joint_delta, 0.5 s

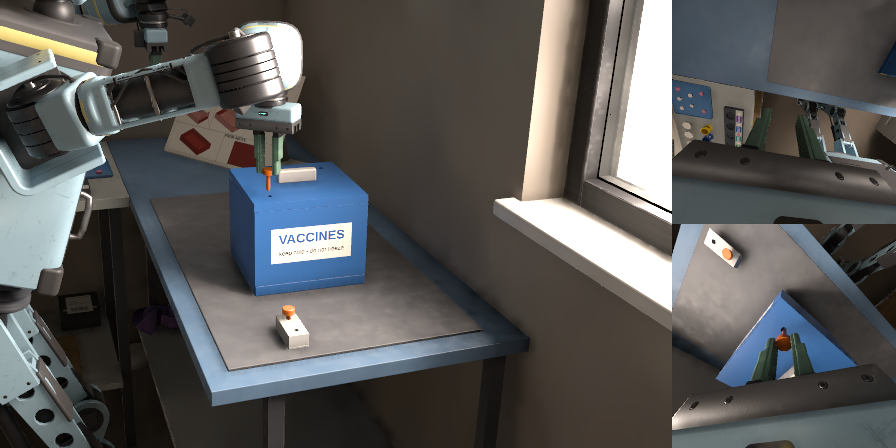R joints 130 37 -104 114 -74 83 21, 420 -145 252, 0 0 -100, -79 61 0, 20. L joints 126 84 -80 133 111 -109 51, 296 370 319, 1 1 -100, -3 -100 -1, 34. Torso joints 471. Base. Camera 14 -1578 715, 33 87 -36, 94 -34 3

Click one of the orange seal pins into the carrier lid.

R472496486502468479506490 L500500500500500500500500 B500500500
